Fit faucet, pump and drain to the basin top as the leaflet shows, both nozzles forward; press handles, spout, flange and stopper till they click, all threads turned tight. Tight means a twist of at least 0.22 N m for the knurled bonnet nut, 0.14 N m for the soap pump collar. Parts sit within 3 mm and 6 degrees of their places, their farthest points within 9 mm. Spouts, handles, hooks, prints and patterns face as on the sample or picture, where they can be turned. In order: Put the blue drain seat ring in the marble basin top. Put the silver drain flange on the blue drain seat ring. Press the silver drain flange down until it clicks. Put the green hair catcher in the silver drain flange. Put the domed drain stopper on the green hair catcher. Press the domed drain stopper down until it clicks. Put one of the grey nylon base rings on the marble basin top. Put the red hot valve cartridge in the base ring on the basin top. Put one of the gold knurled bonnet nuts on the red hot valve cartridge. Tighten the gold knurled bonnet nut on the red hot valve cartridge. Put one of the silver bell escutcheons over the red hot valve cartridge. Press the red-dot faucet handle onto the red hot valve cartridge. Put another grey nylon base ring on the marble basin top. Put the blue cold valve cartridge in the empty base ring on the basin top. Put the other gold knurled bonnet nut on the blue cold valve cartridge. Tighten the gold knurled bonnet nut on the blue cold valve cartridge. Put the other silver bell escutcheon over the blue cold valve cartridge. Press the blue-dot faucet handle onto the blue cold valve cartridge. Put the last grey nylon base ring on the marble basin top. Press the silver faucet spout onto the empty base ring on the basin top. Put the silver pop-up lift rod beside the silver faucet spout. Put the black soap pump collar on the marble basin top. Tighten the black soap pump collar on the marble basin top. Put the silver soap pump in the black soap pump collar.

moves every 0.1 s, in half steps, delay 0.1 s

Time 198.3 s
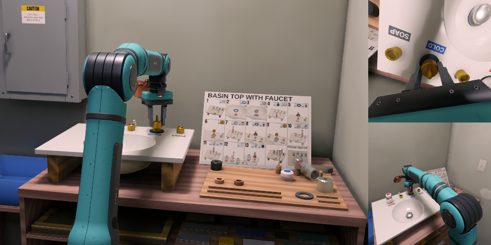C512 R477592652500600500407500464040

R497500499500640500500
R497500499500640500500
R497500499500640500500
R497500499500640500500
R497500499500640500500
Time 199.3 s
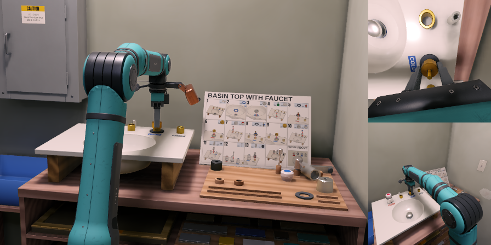C512 R477592652500600500504500600040

R497498499498642501500
R497498499498642501500
R497498499498640501500
R497498499498636501500
R497498499498610501500
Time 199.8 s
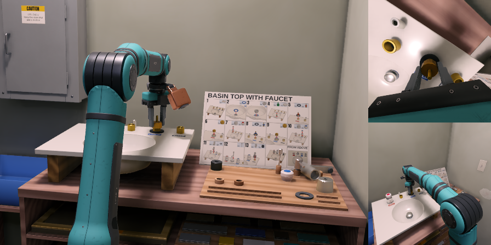C512 R477592652500600500586500551040

R497498499500578500511
R497498499501530502500
R499496498501488502500
R499496498501438502500
R499496498500398500500
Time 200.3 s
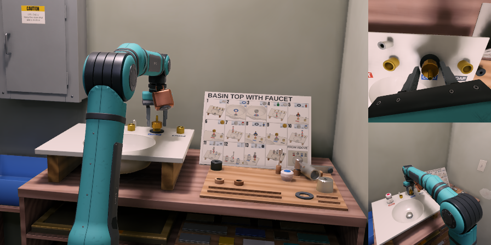C512 R477592652500600500598500518051

R499498498500372500500
R499496498500362500500
R498496496502362499500
R498496496502362499500
R498498496502362499500
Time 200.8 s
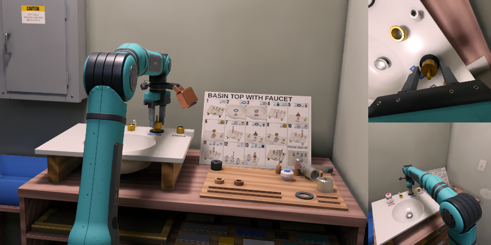C512 R477592652500600500548501588051

R499498498502360499500
R499498498502360499500
R499498498502360499500
R499496498502360499500
R499498498502360499500
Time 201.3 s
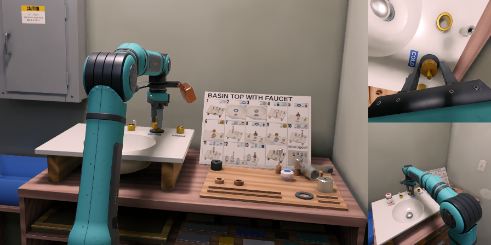C512 R477592652500600500444500583051

R499496498501362502500
R498498496501362502500
R499496498501362502500
R499498498503360501500
R499496498502360499500
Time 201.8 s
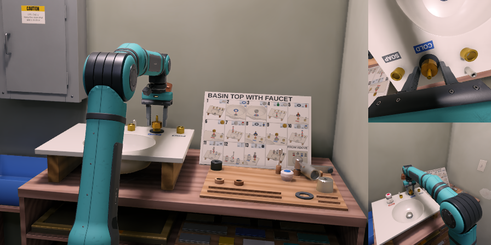C512 R477592652500600500400500509051

R499498498502360499500
R499498498500362500500
R499498498500362500500
R499498498500362500500
R499496498501360502500
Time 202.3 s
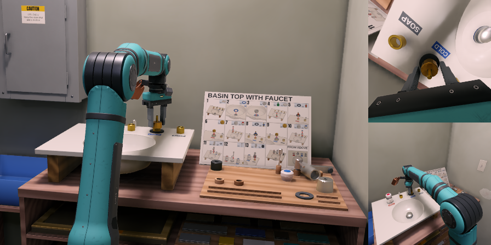C512 R477592652501600500437500422051

R499496498500360500500
R499498498500360500500
R499498498500362500500
R499498498500362500500
R499496498500362500500
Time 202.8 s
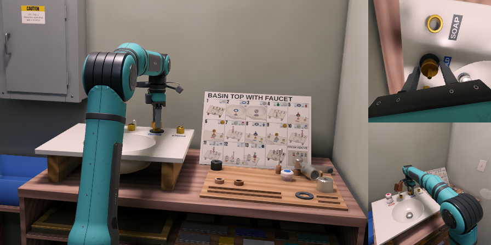C512 R477592652500600501531501405051

R499498498500366500500
R499498498500390500500
R499498498499420498500
R499498498499456498500
hold
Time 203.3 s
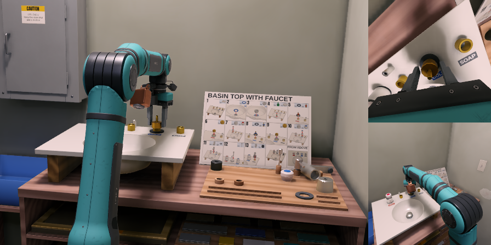C512 R477592652500600500591500458051

hold
R499496498500500500500
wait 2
R499498498500514500485
R499498498500534500500
R499498498500570500500
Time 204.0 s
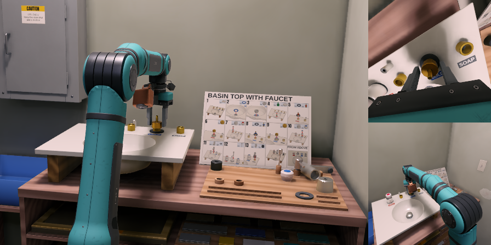C512 R477592652500600500591500458040

R497498499500604500500
R497498499500628500500
R497498499500636500493
R497498499500638500504
R497498499500638500500
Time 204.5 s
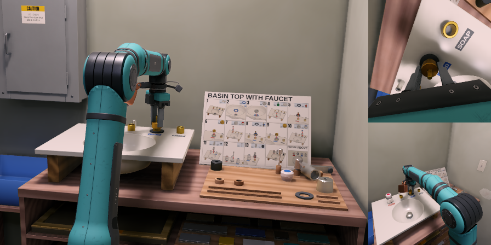C512 R477592652500600500536500407040

R497498499500640500500
R497498499500640500500
R497496499500640500500
R497496499500640500500
R497496499500640500500
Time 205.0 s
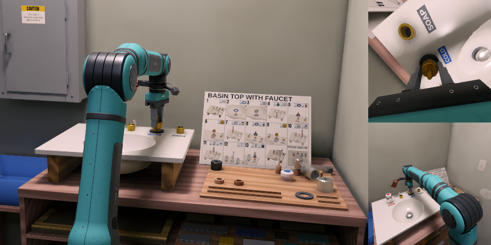C512 R477592652500600500442500419040

R497496499500638500500
R497496499500638500500
R497496499500638500500
R497496499500640500500
R497496499500640500500
